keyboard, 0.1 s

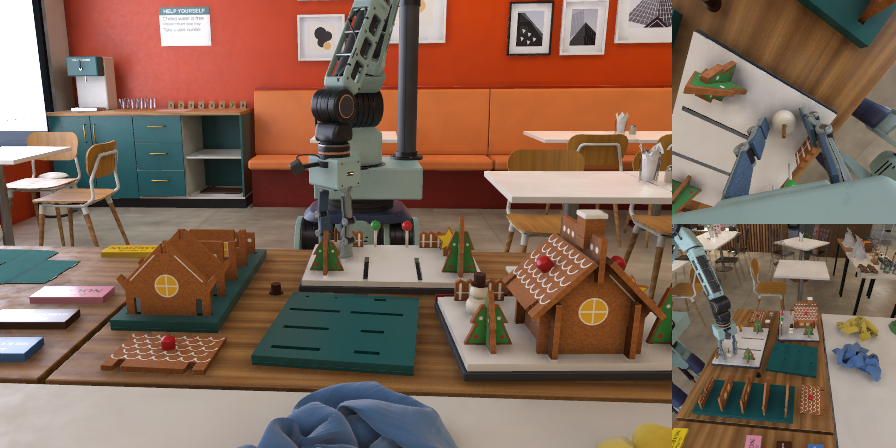R -4 336 1190, 0 100 1, -65 -1 76, 56. Base. Camera 382, 0 24 97, 100 1 0

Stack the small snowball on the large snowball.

> r9
